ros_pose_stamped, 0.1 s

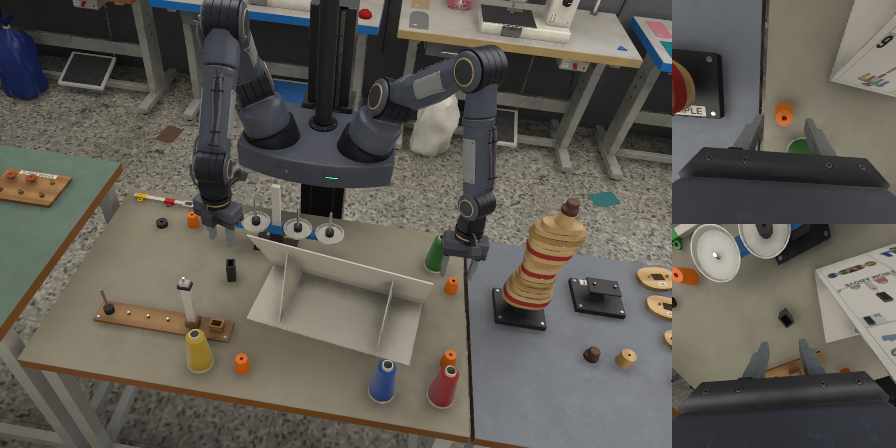R 480 -170 164, 0 0 -100, 33 94 0, 42. L 396 433 69, 13 0 -99, 0 -100 0, 60. Base. Camera 1326 176 1099, -71 -6 -70, -14 99 6
right_pose: {position: {x: 0.4803, y: -0.1697, z: 0.1638}, orientation: {x: -0.169, y: -0.986, z: 0.001, w: 0.002}}
right_gripper: {position: 0.0420}
left_pose: {position: {x: 0.3962, y: 0.4326, z: 0.0688}, orientation: {x: 0.998, y: -0.002, z: 0.067, w: 0.000}}
left_gripper: {position: 0.0596}
base: {forward: 0.0000, left: 0.0000, turn_left: 0.000}

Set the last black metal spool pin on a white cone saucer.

right_pose: {position: {x: 0.5063, y: -0.2112, z: 0.1593}, orientation: {x: -0.003, y: -1.000, z: 0.000, w: 0.000}}
left_pose: {position: {x: 0.3963, y: 0.4327, z: 0.0686}, orientation: {x: 0.998, y: -0.002, z: 0.067, w: 0.000}}
base: {forward: 0.0002, left: 0.0002, turn_left: 0.000}
